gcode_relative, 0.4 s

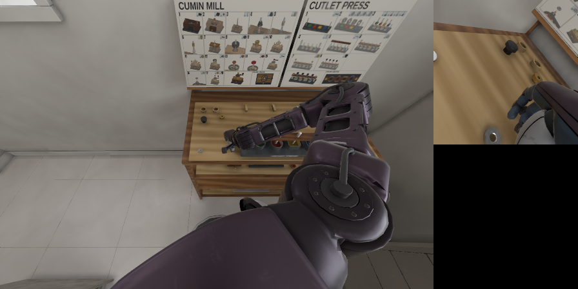R 402 -267 33, 0 0 -100, 99 -17 0, 21, tips 14 16 90, 14 63 91, 5 37 62, -8 34 56, -18 33 50. Base. Head -30 57. Camera 111 -38 609, 47 -27 -84, -50 -87 0

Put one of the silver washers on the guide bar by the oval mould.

G91 G1 X-0.7 Y-0.7 Z-15.2 A0.0 B0.0 C0.0 S21.1
